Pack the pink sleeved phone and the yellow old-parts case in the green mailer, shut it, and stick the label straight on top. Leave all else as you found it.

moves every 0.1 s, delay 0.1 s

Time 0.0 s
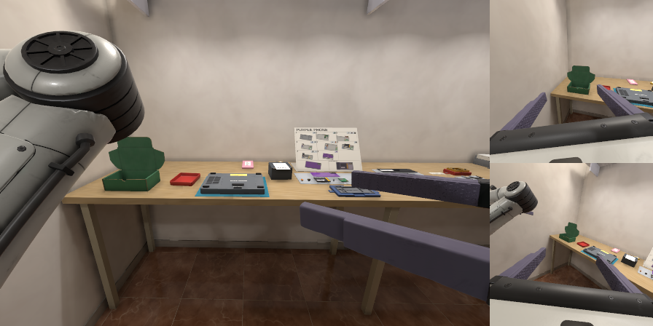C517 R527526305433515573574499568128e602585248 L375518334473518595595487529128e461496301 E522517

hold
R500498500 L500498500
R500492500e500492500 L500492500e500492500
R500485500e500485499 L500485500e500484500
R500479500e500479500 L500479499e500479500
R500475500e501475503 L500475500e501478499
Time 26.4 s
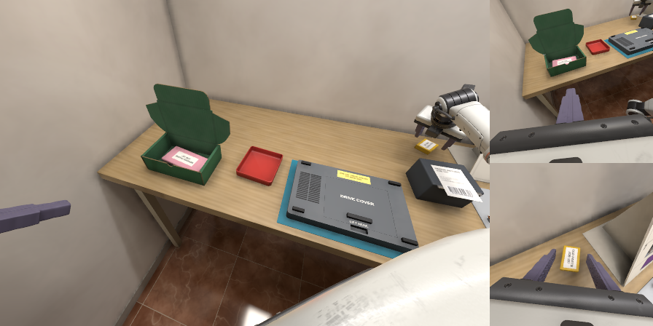C546 R673614390554576536556500417077e617560293 L412581299541561567585500448000e381576188 E478546

R502512502
R500504500
hold
R500500500501500500485
hold
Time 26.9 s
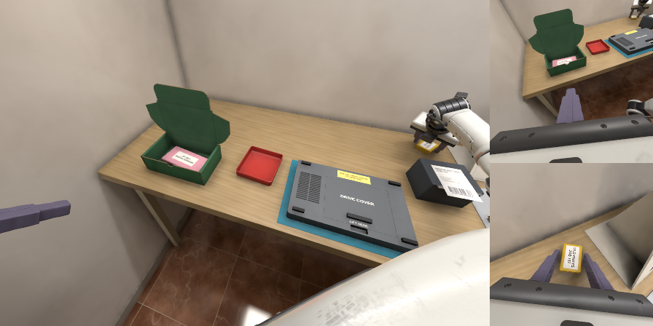C546 R674618391554576536556500417052e615561295 L412581299541561567585500448000e381576188 E478546

R500500500500500500500
hold
hold
R500486500500500500494
R500471500
R499457499500500500494
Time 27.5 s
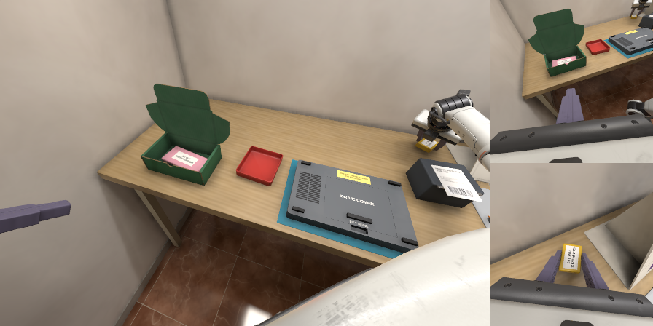C546 R674614391555575537556500417049e615560295 L412581299541561567585500448000e381576188 E478546

R495453498
R483456496500498500500
R469466494500495500500
R457482492500493500500
R450494492500491500500
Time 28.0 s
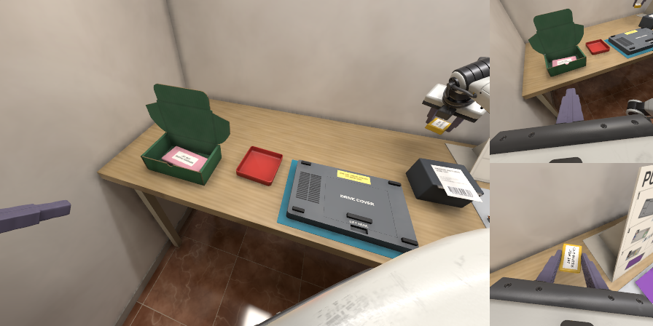C546 R665593389553575540560500420049e623550289 L412581299541561567585500448000e381576188 E478546

R445501492499490501500e510446486
R443503490499490502500e503447492
R444503487499490502500
R447502486499491501500
R447501486500491501500
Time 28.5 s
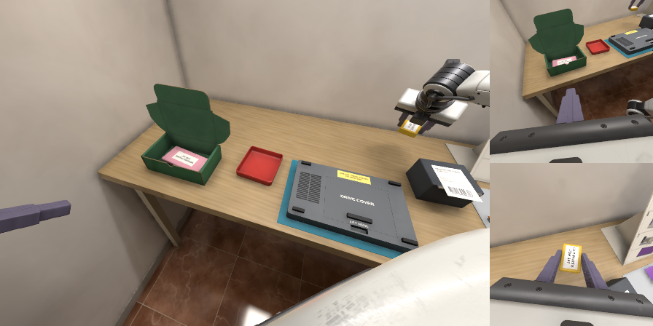C546 R635593383546575548573499432049e627526282 L412582299541561567585500448000e381576188 E478546

R447500487500491501500
R447500486500491501500
R447499486500490501500
R447499486499490501500
R447499486499491500500
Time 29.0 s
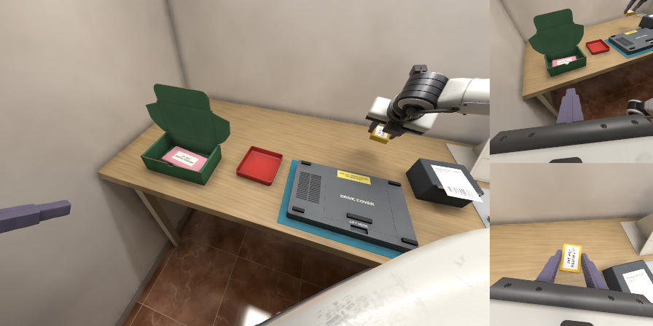C546 R606592375536575555584500446049e627522280 L412581299541561567585500448000e381576188 E478546

R448501485500491500500
R449500485500491500500e495566510
R448499486500491500500e486570515
R446499487500491500500
R446499487500491500500
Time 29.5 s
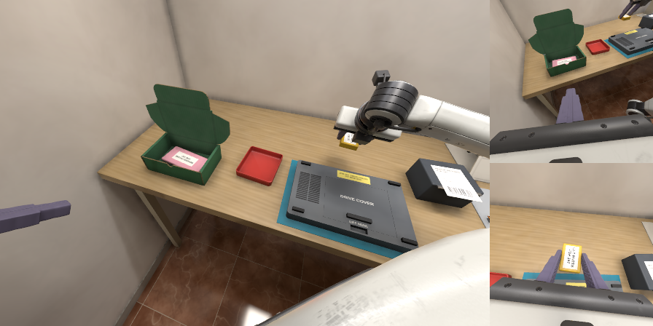C546 R578592367526575560592500461049e625549286 L412582299541561567585500448000e381576188 E478546

R446499486500491500500e473531524
R446499487500490500500e473515526
R446500488500490501500e473505527
R446500489500491501500e471500529
R446500490499491501500e470498529
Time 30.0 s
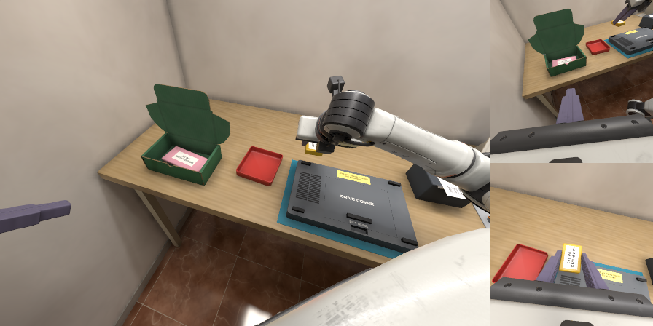C546 R548591359515575564597500477049e609564300 L412582299541561567585500448000e381576188 E478546

R445501492499490500500e467494529
R445502493500490500500e466490527
R445501494500490501500e466486525
R445501495499490501500e465484523
R445502497499490501500e464480521
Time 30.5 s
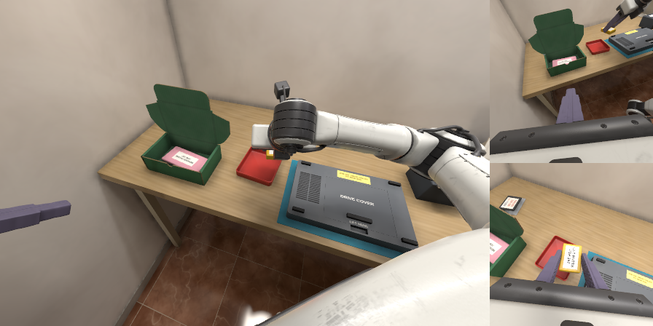C546 R515592355502576566600500497049e586558318 L412582299541561567585500448000e381576188 E478546

R444503499500490501500e464477519
R445503502500490500500e463481515
R445503504500490500500e463492510
R445504506500490501500e464499506
R446505509500490501500
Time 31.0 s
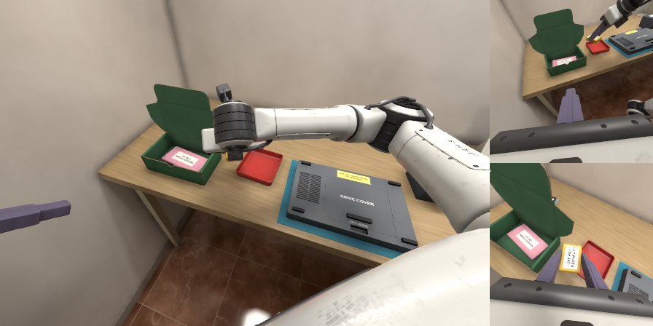C546 R488593356492576565599499513049e569551324 L412582299541561567585500448000e381576188 E478546

R446505512500490501500
R447506513500490501500
R449507515500490501500
R453506516500491501500
R462505514500493501500
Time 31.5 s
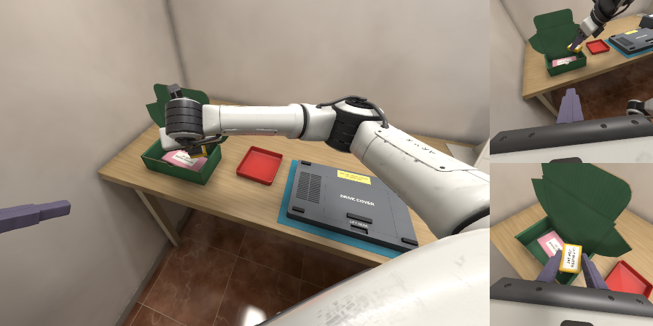C546 R459597362481576562595499530049e549551325 L412581299541561567585500448000e381576188 E478546

R473504510500495501500
R486502505
hold
hold
hold
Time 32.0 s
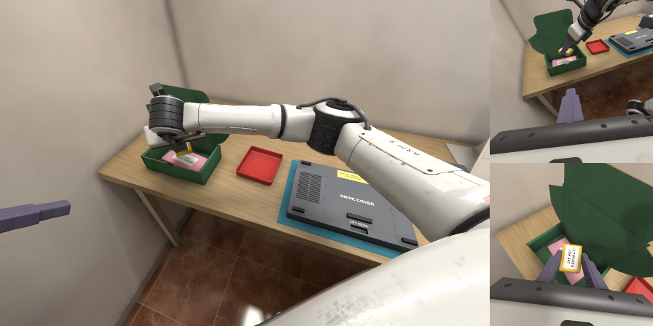C546 R449598366477576561593500536049e540551323 L412581299541561567585500448000e381576188 E478546

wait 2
R496511506
R492523512
R493529510
R496528506501499500500
R499524502
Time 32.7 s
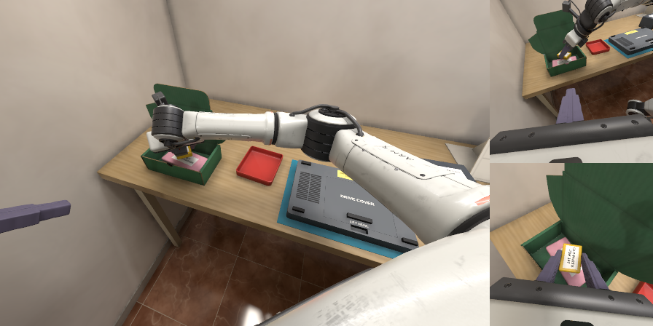C546 R447606369477576561594500535049e537555321 L412581299541561567585500448000e381576188 E478546

R500518501500500500511
R500509500
hold
hold
hold
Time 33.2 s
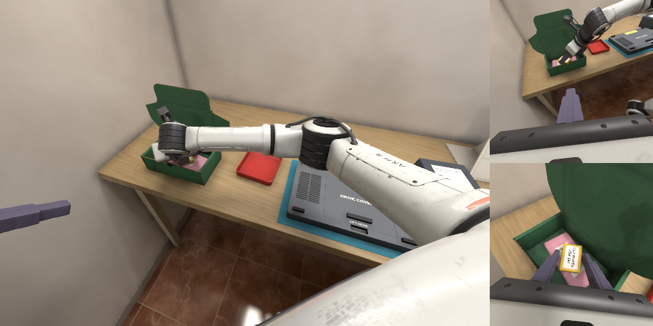C546 R446614370477576561593500536060e537558320 L412581299541561567585500448000e381576188 E478546

hold
R503491493
R506480486
R507471481
R506467479
R504464480
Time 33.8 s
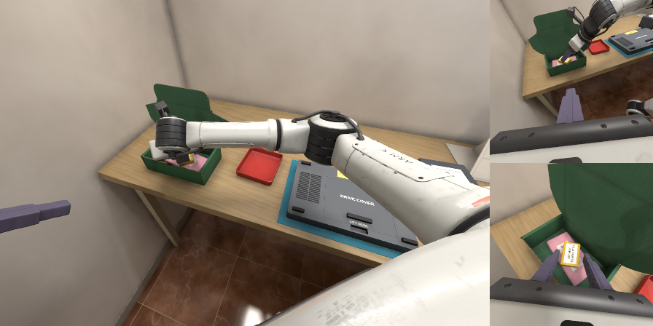C546 R448606365476576561593500536060e539556322 L412581299541561567585500448000e381576188 E478546

R502464482
R501470486
R501479490
R500489495
R500496498
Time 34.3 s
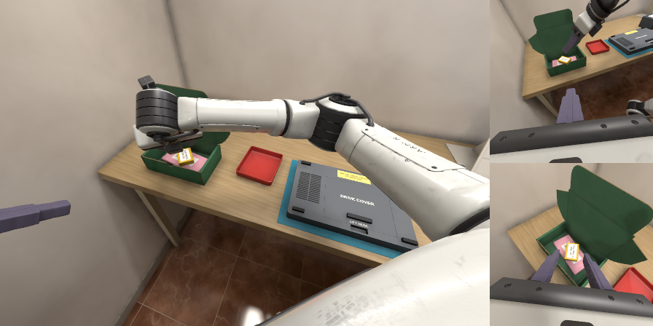C546 R450589356476576561593500536060e540549324 L412581299541561567585500448000e381576188 E478546

hold
hold
R498503497498496499500
R497506493496491499500
R496508487493484498500
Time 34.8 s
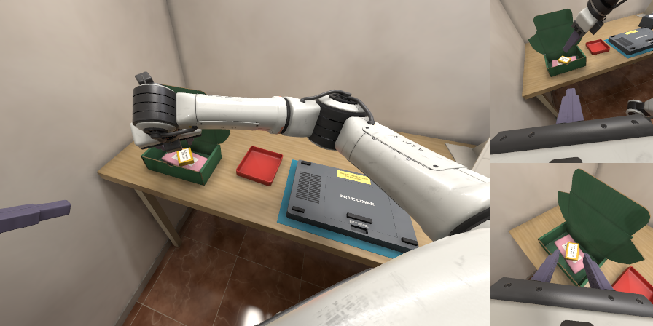C546 R450589355476576560592500538060e540548324 L412581299541561567585500448000e381576188 E478546

R494508482491478498500e516500503
R492507479491473499500e519500503
R491503478492471501500
R492498478494470504500
R492492479496470508500
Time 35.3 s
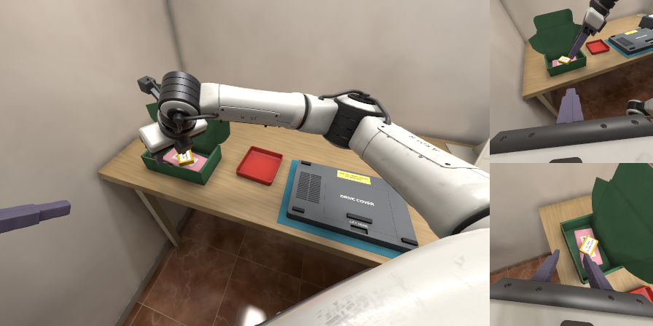C546 R446592345457584534569506573060e549549325 L412581299541561567585500448000e381576188 E478546

R493485482499470511500
R495480485502472513500
R497474489505474516500
R499470492507476518500
R502469496509479518500
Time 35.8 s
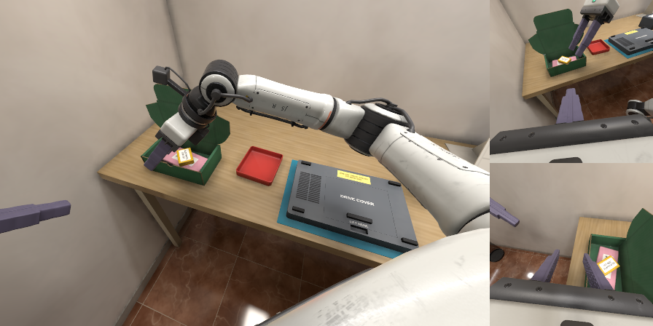C546 R443583336430572503519514597060e562554324 L412581299541561567585500448000e381576188 E478546

R503470499510484517500
R503477500508489513500
R502485500505493509500
R501493501
hold
